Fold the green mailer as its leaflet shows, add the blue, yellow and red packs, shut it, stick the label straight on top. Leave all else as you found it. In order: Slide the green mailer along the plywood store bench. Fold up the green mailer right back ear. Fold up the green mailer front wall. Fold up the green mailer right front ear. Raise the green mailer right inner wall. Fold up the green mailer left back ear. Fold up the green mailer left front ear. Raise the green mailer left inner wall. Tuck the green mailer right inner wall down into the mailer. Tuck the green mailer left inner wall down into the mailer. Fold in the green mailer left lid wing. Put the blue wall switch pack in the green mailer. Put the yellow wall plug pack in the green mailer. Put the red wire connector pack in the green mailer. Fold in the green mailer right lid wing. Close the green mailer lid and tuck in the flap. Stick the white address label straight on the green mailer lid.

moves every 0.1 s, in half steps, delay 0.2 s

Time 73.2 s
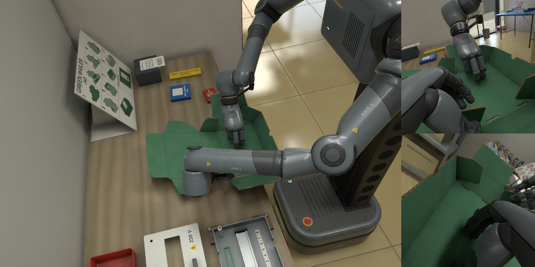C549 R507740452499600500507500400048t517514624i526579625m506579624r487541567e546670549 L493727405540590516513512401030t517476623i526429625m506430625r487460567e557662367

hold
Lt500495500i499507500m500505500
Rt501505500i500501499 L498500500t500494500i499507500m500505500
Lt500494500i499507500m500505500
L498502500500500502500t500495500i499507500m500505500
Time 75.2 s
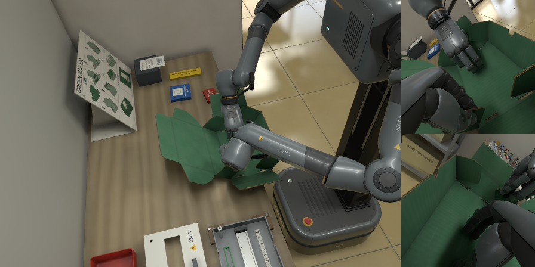C549 R507740452499600500507500400048t517515624i526579625m506579624r487541567e546670549 L501727409497600495523496403000t516461623i524448625m506447624r487460560e583664349

R501518504 L520514515490484527500r500499498
R497486504t501504499 L522518519498476518500
R492450501496502499500 L520524519505472509500
R488418498496504499500t500499500 L513520510504482503500
R491412505496504499500t499496500
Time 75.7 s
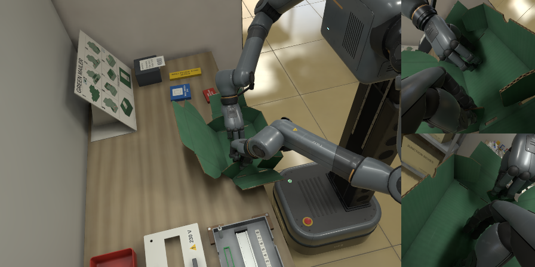C549 R507740452500600501507500400045t517517624i526579625m506579624r487541567e546670550 L506730412475596484540495408000t516461623i524448625m506448624r487458557e599670349

R489416521496504499500 L498510498500498498500
R487422541496506499500 L492510499
R488438563496506499500 L488510496500496498500
R490452579494506499500 L489512494
R488468589494508499500 L491514493499498496500
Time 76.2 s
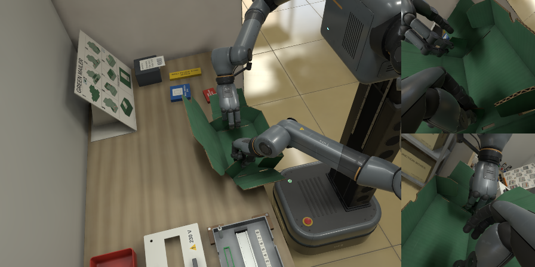C549 R504717456500600497503497400048t517515623i526579625m506579624r487541567e545661558 L507731414474595484547498412000t516460623i524448625m506448623r487458556e602673352

R488480591494510499500
R488492593494512499500 Lt507466482i498523489m500513493r500499500
R488502595496512499500
R486510595496512499500
R486514595496514499500
